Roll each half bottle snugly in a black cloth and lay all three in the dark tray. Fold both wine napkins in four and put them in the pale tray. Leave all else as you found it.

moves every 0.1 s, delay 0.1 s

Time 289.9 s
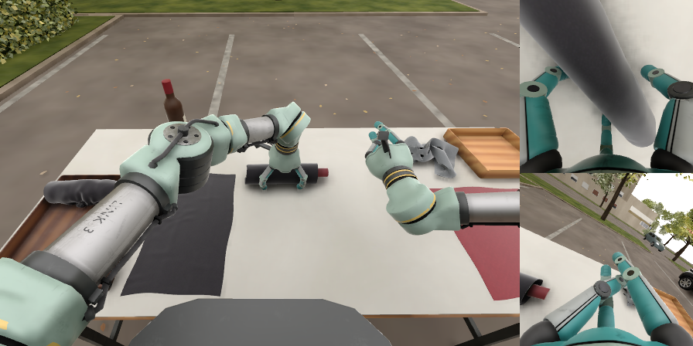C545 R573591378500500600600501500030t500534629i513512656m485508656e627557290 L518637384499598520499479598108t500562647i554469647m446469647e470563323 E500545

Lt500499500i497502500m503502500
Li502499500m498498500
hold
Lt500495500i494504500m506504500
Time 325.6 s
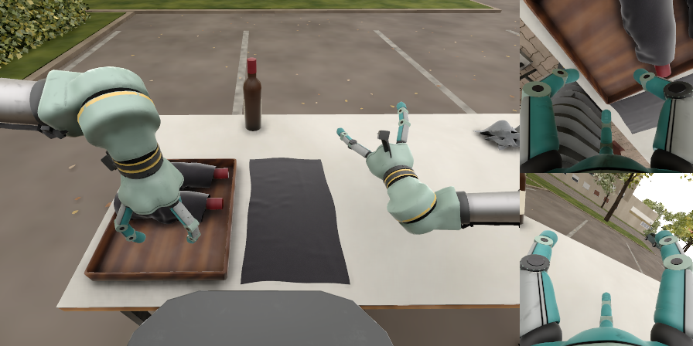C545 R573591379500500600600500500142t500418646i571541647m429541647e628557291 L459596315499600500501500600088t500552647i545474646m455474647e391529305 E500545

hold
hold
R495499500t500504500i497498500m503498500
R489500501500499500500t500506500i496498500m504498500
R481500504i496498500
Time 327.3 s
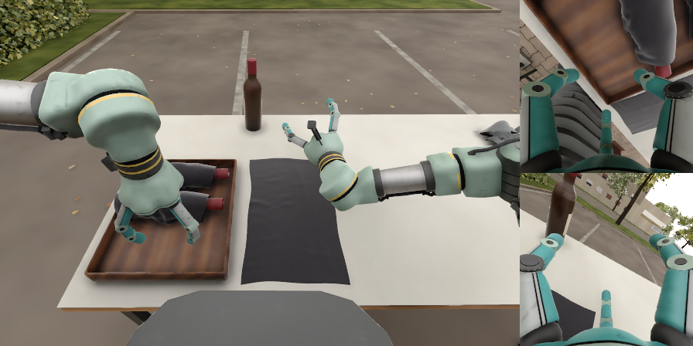C545 R535596395489503599599500511132t500426647i564537647m436537647e600561314 L459596315499600500501500600088t500552647i545474646m455474647e391529304 E500545

R466504519499496500500
R467504520499497500500
R468504520499497500500
R469504520499497500500
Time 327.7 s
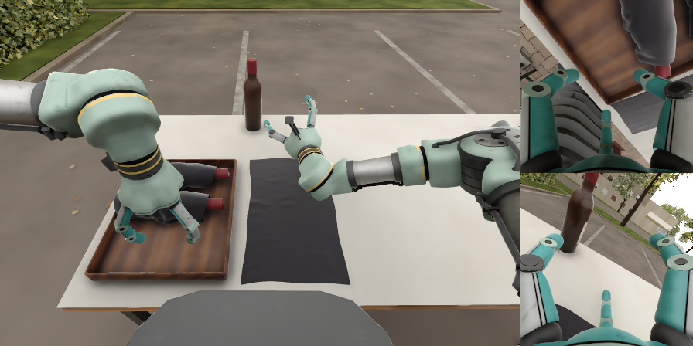C545 R522598403484505599599500516132t500426646i564537647m435537647e589562320 L459596315499600500501500600088t500552647i545474646m455474647e391529304 E500545

R469505521499496500500
R470505523499496499500
R472505524499496499500e463499510
R475505523499497500500
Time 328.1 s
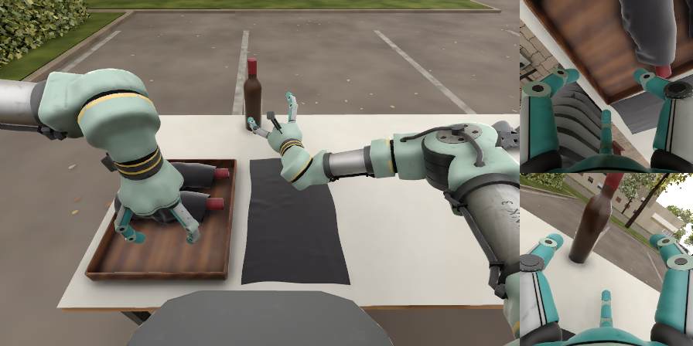C545 R511600412480506598598500520133t500426646i564537647m435537647e577562323 L459596315499600500501500600088t500552647i545474646m455474647e391529304 E500545

R479504520499497500500
R485503515
R490501510499498500500
R495500505
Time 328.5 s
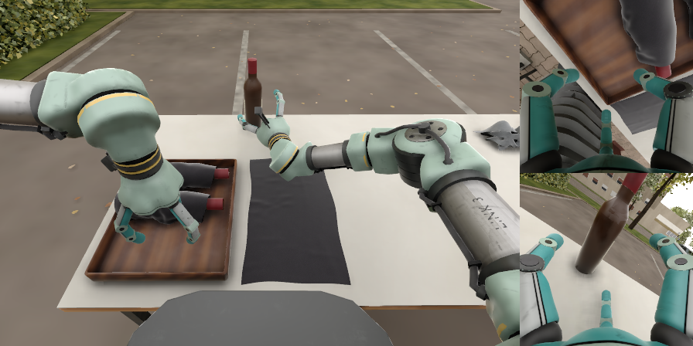C545 R505602418477507597597500523133t500426646i564537647m435537647e568563325 L459596315499600500501500600088t500552647i545474646m455474647e391529304 E500545

hold
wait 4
R502498499
hold
hold
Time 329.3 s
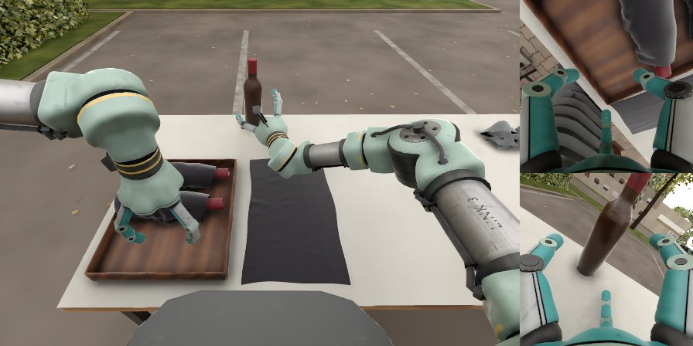C545 R504602419476507597597500524133t500426646i564537647m435537647e568562325 L459596315499600500501500600088t500552647i545474646m455474647e391529304 E500545

hold
R500499502t500506500i496498500m503498500
R499499505m504498500
R498500510i496497500m504498500
R497500514t500502501i496498501m504498501
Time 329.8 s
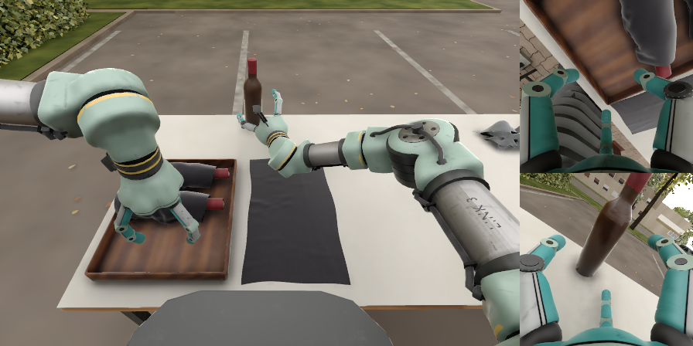C545 R504602420476507597597500524124t500431646i561535647m439535647e566563325 L459596315499600500501500600088t500552647i545474646m455474647e391529304 E500545

R496500520t500509502i486492502m513493502
R495500523501500500500t500499500i497498500m502499500
R494500525t500506501i489494501m511494501
R494501525t500495499i507504499m494504499
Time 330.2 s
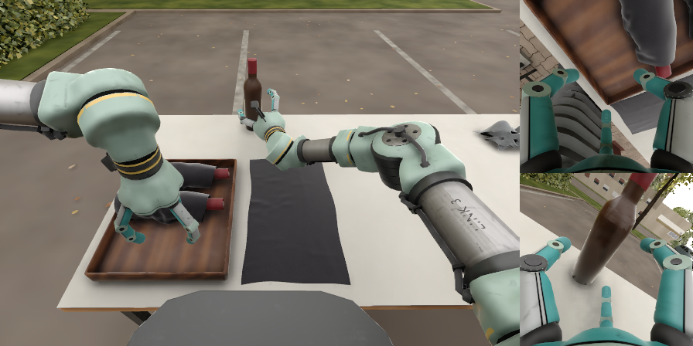C545 R502603428476507597597500524110t500434648i553531648m446531648e557566325 L459596315499600500501500600088t500552647i545474646m455474647e391529304 E500545

R495499522t500497499i507504499m494503499
R496500518
R497499513
R498499509
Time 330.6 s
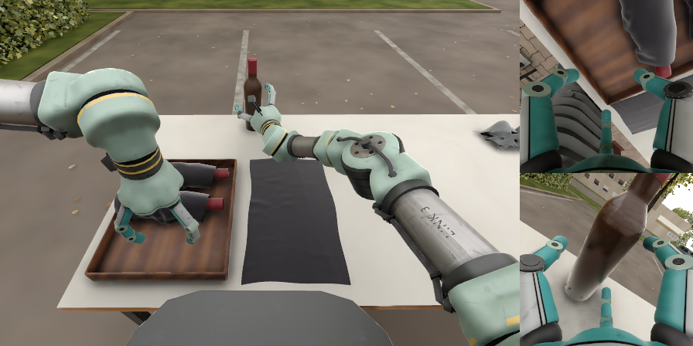C545 R500603437476506597597500524120t500431647i559534647m441534647e546571324 L459596315499600500501500600088t500552647i545474646m455474647e391529304 E500545

hold
hold
R502498497
hold
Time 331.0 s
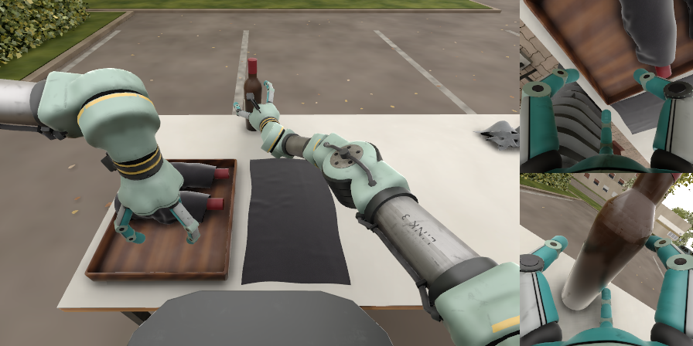C545 R499604439476506597597500524121t500431647i559534647m441534647e542573323 L459596315499600500501500600088t500552647i545474646m455474647e391529304 E500545

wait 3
R501497496
R502496495
R502496495
hold
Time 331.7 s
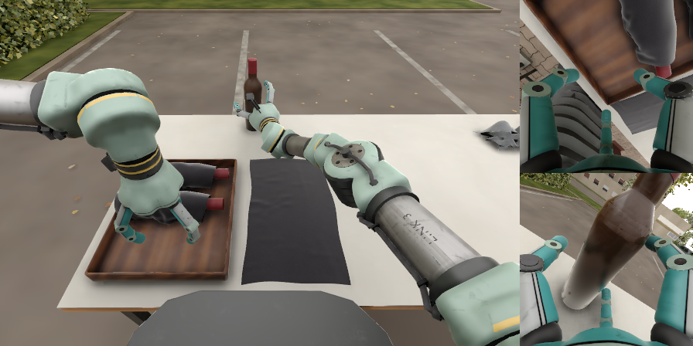C545 R500603439476506597597500524121t500431647i559534647m441534647e544572323 L459596315499600500501500600088t500552647i545474646m455474647e391529304 E500545

hold
hold
Rt500509500i495497500m505498500
Rt500514500i490494500m510495500
Ri490494500
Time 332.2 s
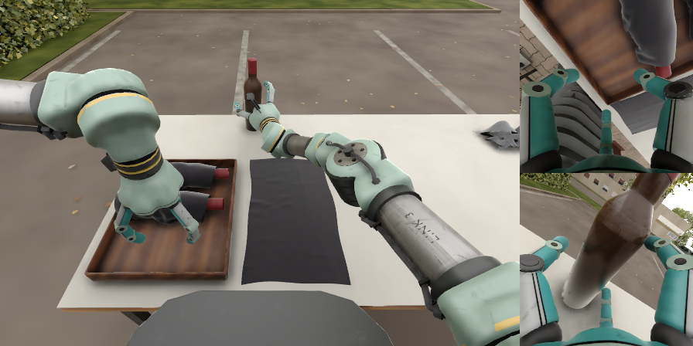C545 R500603439476506597597500524110t500439647i555532647m445532647e544572323 L459596315499600500501500600088t500552647i545474646m455474647e391529304 E500545

Ri490494500m509495500
Ri490494500m509494500
Rt500502500i490494500m509494500
Rt500505500i490494500m510494500
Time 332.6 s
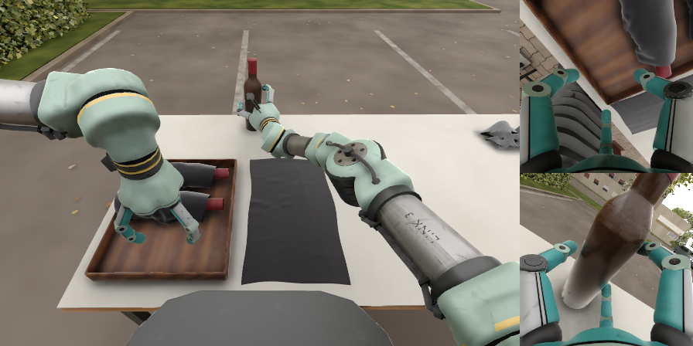C545 R500603439476506597597500524087t500445647i543525647m456525647e544572323 L459596315499600500501500600088t500552647i545474646m455474647e391529304 E500545

Rt500508500i490494500m510494500
Rt500508500i490494500m500500499
Rt500507500i490494499
Rt500507499i492494498m510494498
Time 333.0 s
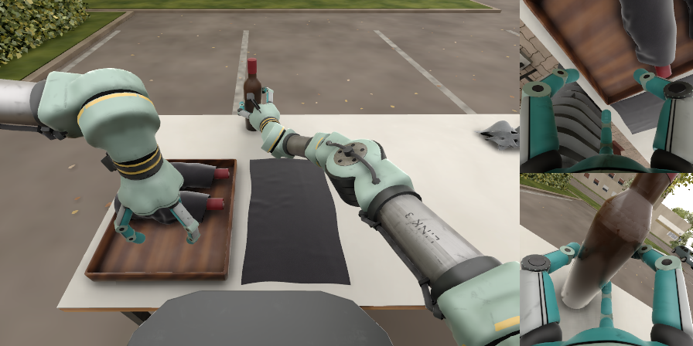C545 R500603439476506597597500524075t500451647i535522647m460524647e544572323 L459596315499600500501500600088t500552647i545474646m455474647e391529304 E500545

Rt500517497i481488493m523486494
Rt500526494i471481487m533481489
Rt500526494i474482488m525482491
Rt500532491i479480489m519480491
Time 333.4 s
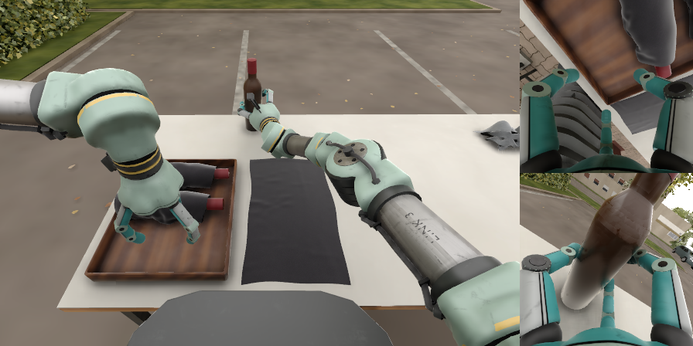C545 R500603439476507597597500524055t500452647i521520643m478521643e544572323 L459596315499600500501500600088t500552647i545474646m455474647e391529304 E500545

Rt500531492i487480492m510480494
Rt500530493i489479493m509479494
Ri489478493m508478494
Ri490477492
hold
Rt500530492i491477492m507478493
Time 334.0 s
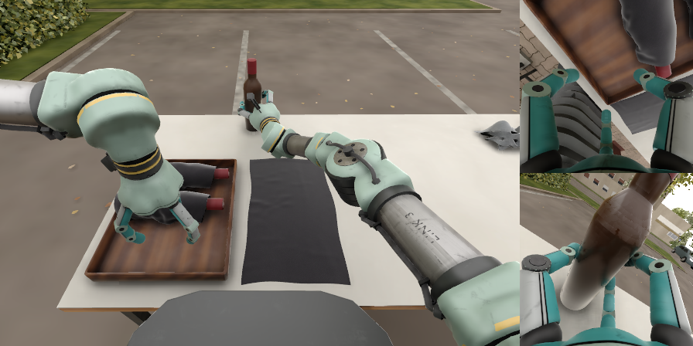C545 R500603439476506597597500524054t500451647i521519644m478520644e544572323 L459596315499600500501500600088t500552647i545474646m455474647e391529304 E500545

Ri492477492m506478494
Rm505477494
Ri493477492m504477494
hold
Ri494477493m502477494
hold
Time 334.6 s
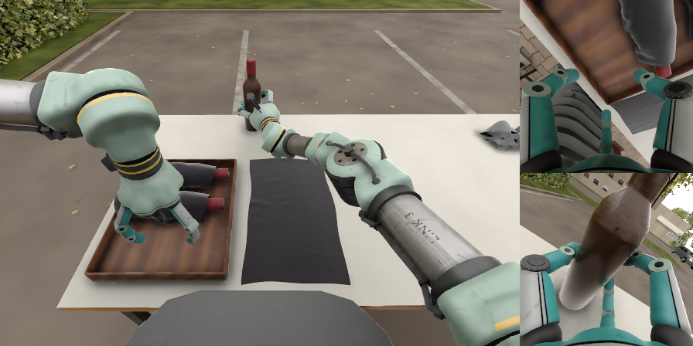C545 R500603439476506597597500524055t500450647i521517644m478518644e544572323 L459596315499600500501500600088t500552647i545474646m455474647e391529304 E500545

R500495496i495477494m501477495e496499499 Le500501502
R500490496e496495499 L501500499e500499503
R500484497e496489499 Le501496503
R501478497i483485490m520486490e496485499 Le501495504
R503473497e496482499 L501499497e501494505
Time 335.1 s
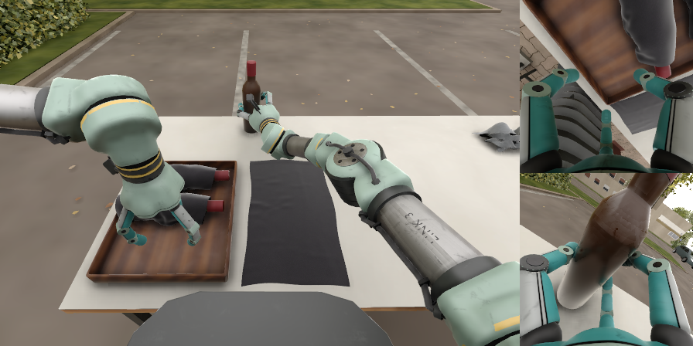C545 R499604438476507597597500524054t500448646i519516644m475515645e544570323 L460599315499600500501500600088t500552647i545474646m455474647e391530304 E500545

R503471497e497480499 Le501493505
R503472497i491481492m514485491e497480499 Le501493505
R502475496t500531493i492479492m511484492e496482499 Le501494504
R501478496e495484498 L501498499e501494504
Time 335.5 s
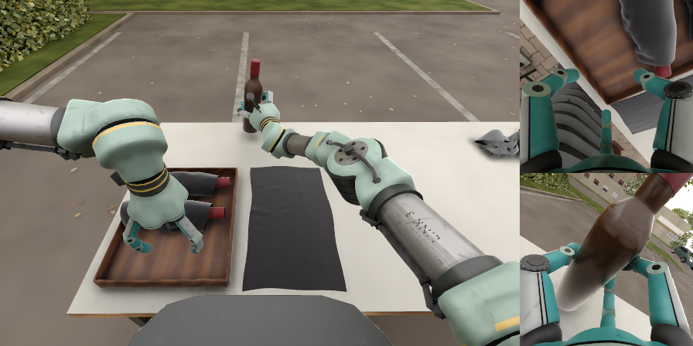C545 R499603439476507597597500524049t500451646i514520642m482517643e544570323 L460606315499600500501500600088t500552647i545474646m455474647e392535306 E500545

R502481496i493478492m510483492e495488498 Le501495503
R501487496 L501498498
hold
Ri494477493m510484493
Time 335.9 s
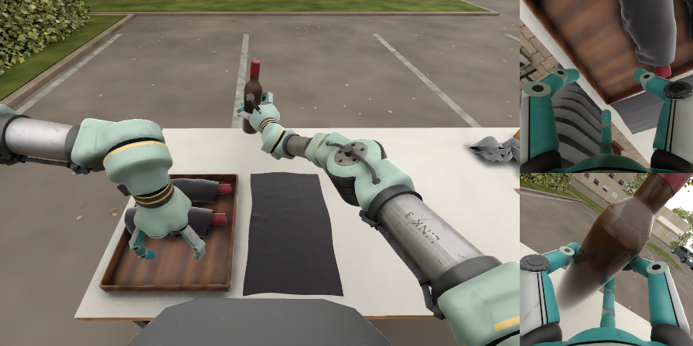C545 R500604438476506597597500524049t500450646i514519642m482516643e544572323 L460612315499600500501500600088t500552647i545474646m455474647e392539307 E500545

hold
L501498499
Ri495477493m509484493
hold
R502495496
R502494493499501502500i496476493m508484494
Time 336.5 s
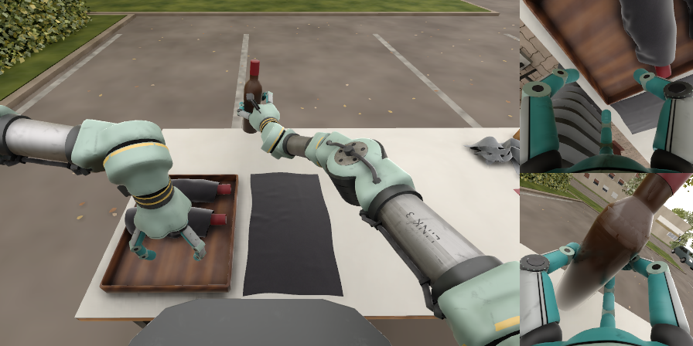C545 R499604438476506597597500524049t500450646i514519642m482516643e544571323 L460612315499600500501500600088t500552647i545474646m455474647e392539307 E500545

R503493488497503503500
R504491481496504504500
R506491476494506505500
R506489471492508506500i497475493m507484494
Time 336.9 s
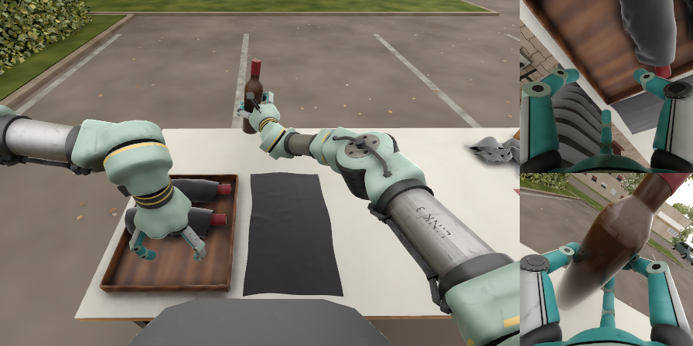C545 R500602434480509597598504520049t500450646i514519642m482516643e552566325 L460612315499600500501500600088t500552647i545474646m455474647e392539307 E500545

R507489467491509507500
R506488465490510508500
R507489466490510509500i497475493m505484494
R506489467490510509500
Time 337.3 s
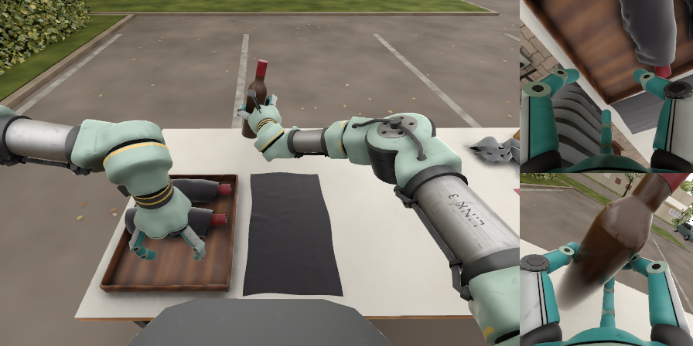C545 R503600423490519598599514508049t500450646i515518642m482516643e561559326 L460612315499600500501500600088t500552647i545474646m455474647e392539307 E500545

R507490467490510508500
R506492468489511508500i498474493m504484495
R506493469489511509500
R505494472490511509500
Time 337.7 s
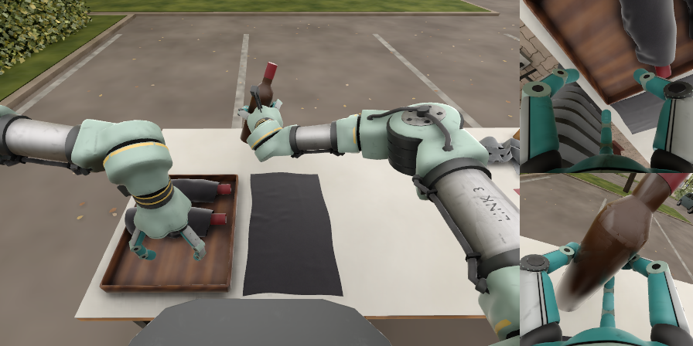C545 R505598412500531595597524493049t500449646i515518642m482516643e565555325 L459612315499600500501500600088t500552647i545474646m455474647e392539307 E500545

R506495473490511509500
R505496474490510509500
R505496475490510509500
R505496477490511509500i498475493m503483495
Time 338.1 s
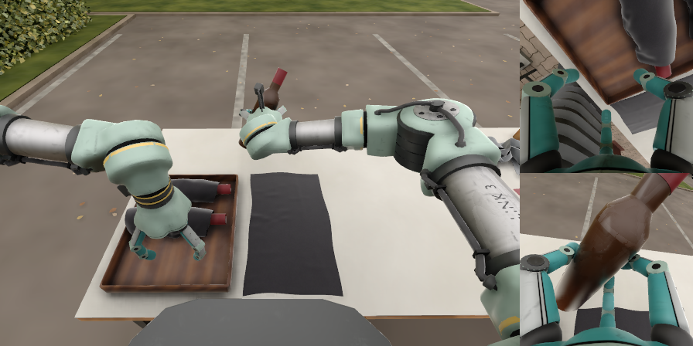C545 R507597403507543590592532477049t500449646i515518643m482516643e567554325 L460612315499600500501500600088t500552647i545474646m455474647e392539307 E500545

R506497478490511509500
R505498478490511508500
R505498479490510508500
R505498480490511508500t500532492m502483495
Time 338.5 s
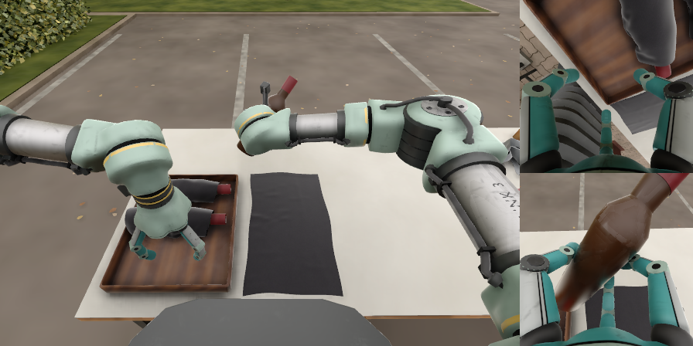C545 R509598395514556582584537461049t500449646i515518643m482516643e567552325 L460612315499600500501500600088t500552647i545474646m455474647e392539307 E500545

R505497480490511509500
R505498480490511509500
R505498480490510509500i499476494m501482496
R506500481490510508500
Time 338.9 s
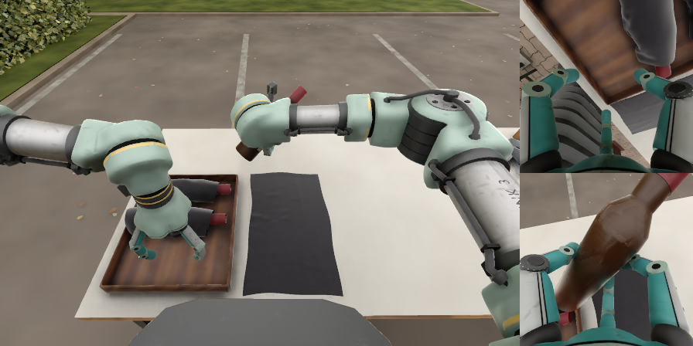C545 R511599388518567572574539445049t500449646i515518643m481516643e567549325 L460612315499600500501500600088t500552647i545474646m455474647e392539307 E500545

R506500481490510508500
R506500481490510508500
R505499481490511508500
R505500481490511509500
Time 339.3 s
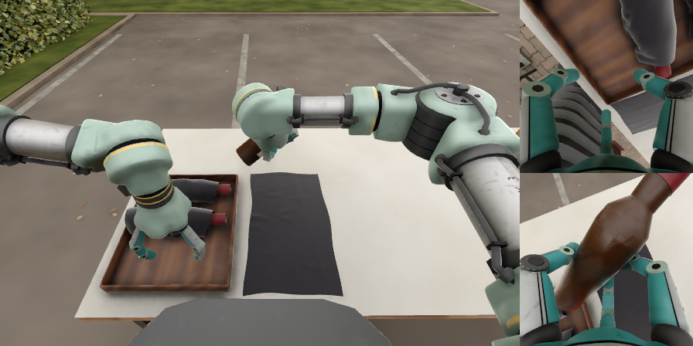C545 R513600381519578560562538432050t500449646i515518643m481516644e569547325 L460612315499600500501500600088t500552647i545474646m455474647e392539307 E500545

R505500480490510509500
R506501480490510508500m501481495
R506501479490510508500
R506501478490510508500
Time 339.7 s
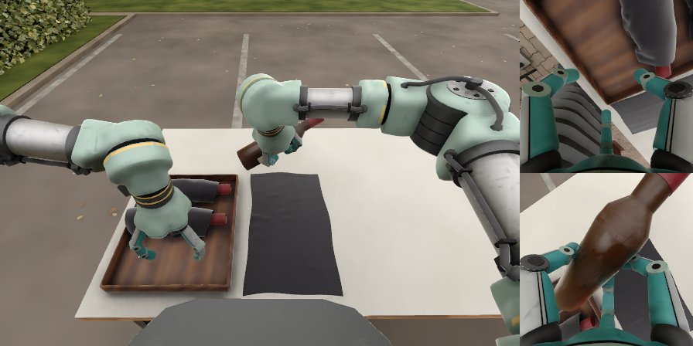C545 R514602374518586547549534420050t500449646i515518643m481515644e571545324 L459612315499600500501500600088t500552647i545474646m455474647e392539307 E500545

R506501477490510509500
R506502476491510508500
R506502475491511508500
R506503473490511508500
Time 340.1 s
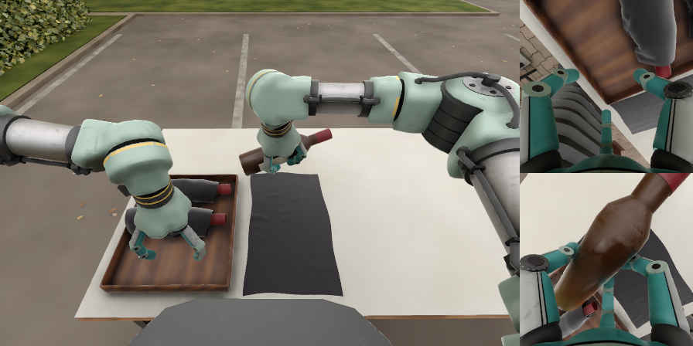C545 R516604366514593534534528410050t500449646i515518643m481515644e575544324 L459612315499600500501500600088t500552647i545474646m455474647e392539307 E500545

R507504470490511508500
R508508466490510509500
R508511461490510509500
R509514459490510508500
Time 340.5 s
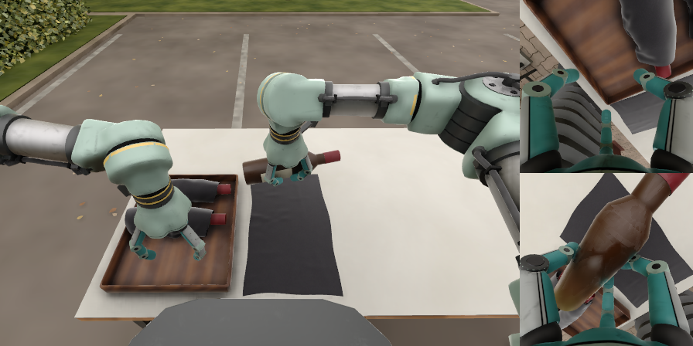C545 R518607355507598521520519404050t500449646i515518643m481515644e582544322 L460612315499600500501500600088t500552647i545474646m455474647e392539307 E500545

R508516459490510508500
R507519462490510508500
R506522467490510508500
R505524475491509507500m500481496
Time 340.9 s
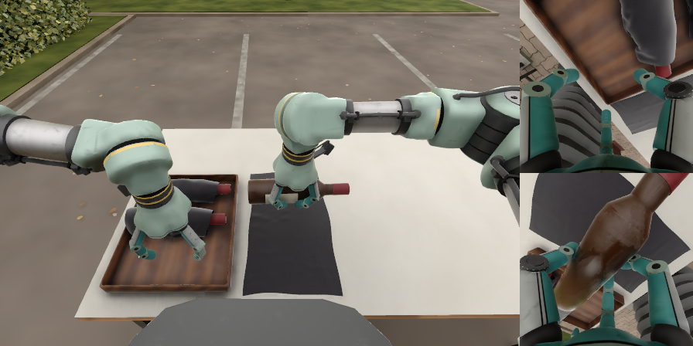C545 R520615341499600508505508400049t500449646i515518643m481515643e590550320 L459612315499600500501500600088t500552647i545474646m455474647e392539307 E500545

R503526482493507506500
R501526489
R500525493
R500520496
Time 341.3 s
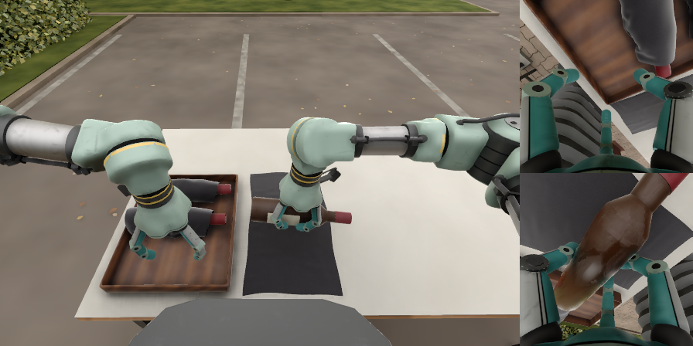C545 R521625334493600500497499400049t500448646i515517643m481515644e593559318 L459612315499600500501500600088t500552647i545474646m455474647e391539307 E500545

R500515497
R500507498
hold
hold
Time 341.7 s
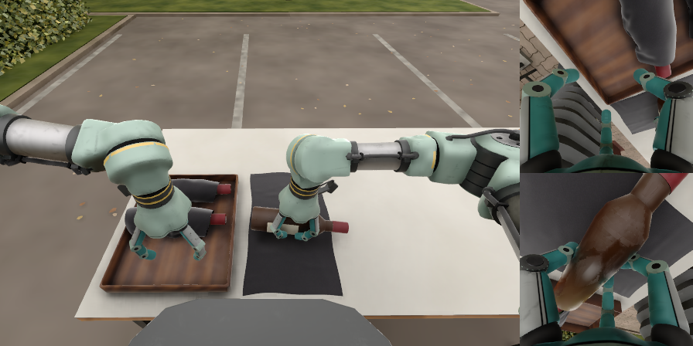C545 R521631334493600500498499400049t500448646i515517643m481515644e593562318 L459612315499600500501500600088t500552647i545474646m455474647e392539307 E500545

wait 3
R500497501
hold
R499497501
hold
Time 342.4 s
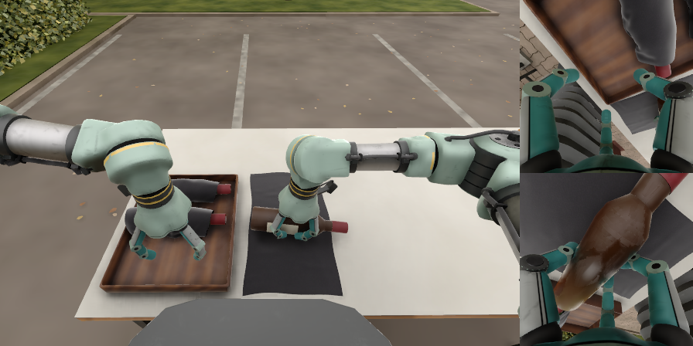C545 R521631334493600500498499400049t500448646i515517643m481515644e592563318 L459612315499600500501500600088t500552647i545474646m455474647e392539307 E500545

hold
hold
R501498499501499500500
R502500499501498500500
R503502498501496500500i498477494m499482496
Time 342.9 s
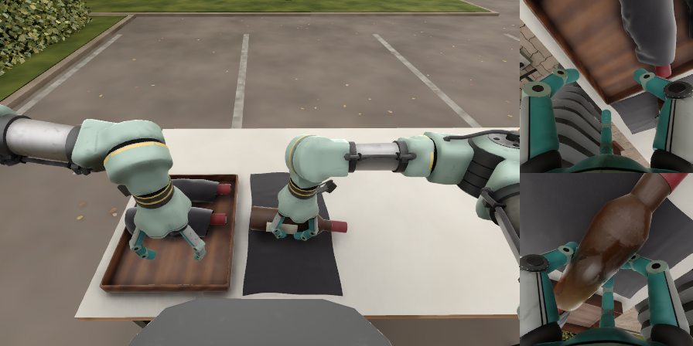C545 R521632335493600500498500400049t500448646i515517643m481515644e592563318 L459612315499600500501500600088t500552647i545474646m455474647e392539307 E500545

R504503498500495500500
R503503499500494500500
R503502499
R501500499501497500500
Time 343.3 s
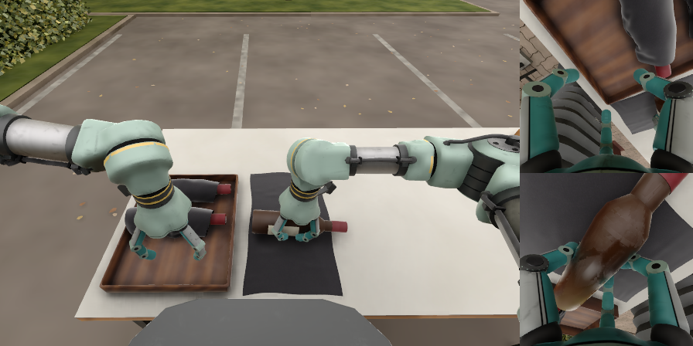C545 R522634334493600499504499400049t500448646i515517643m481515644e593565317 L459612315499600500501500600088t500552647i545474646m455474647e391539307 E500545

R501498499
hold
hold
hold
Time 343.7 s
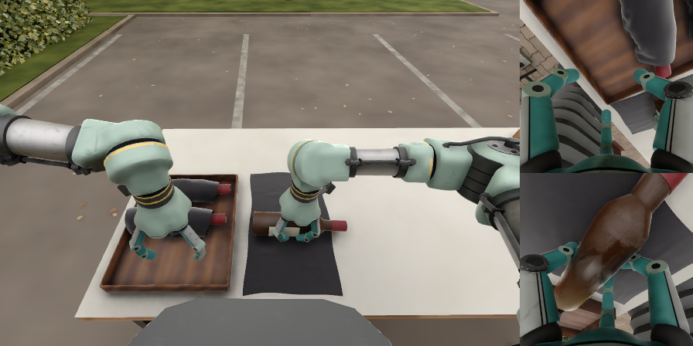C545 R522634335493600499506500400049t500448646i515517643m481515644e593565317 L459612315499600500501500600088t500552647i545474646m455474647e392539307 E500545

hold
R500498499
R500499499
R500499498
R500499498
R500499498
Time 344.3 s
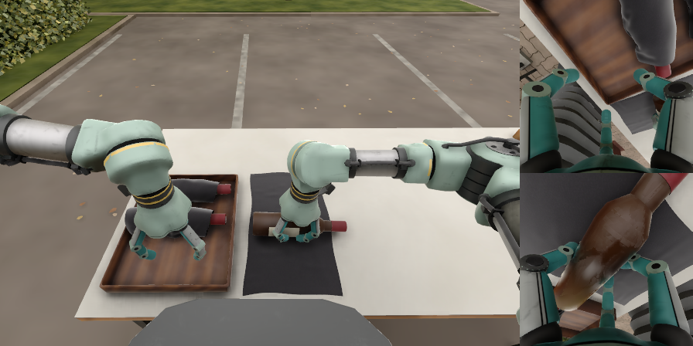C545 R522635334493600499506500400049t500448646i515517643m481515644e593566317 L459612315499600500501500600088t500552647i545474646m455474647e392539307 E500545

R500499499
R500499499
R500499499
hold
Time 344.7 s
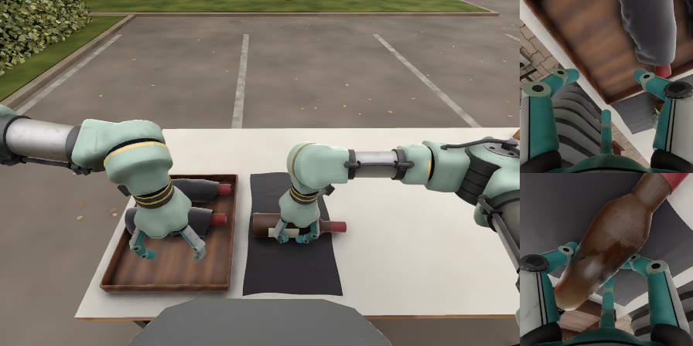C545 R522636335493600499506500400049t500448646i515517643m481515644e593566317 L459612315499600500501500600088t500552647i545474646m455474647e392539307 E500545

R501499499
R501500499
R501501499500500501500m498482496
R501497499
hold
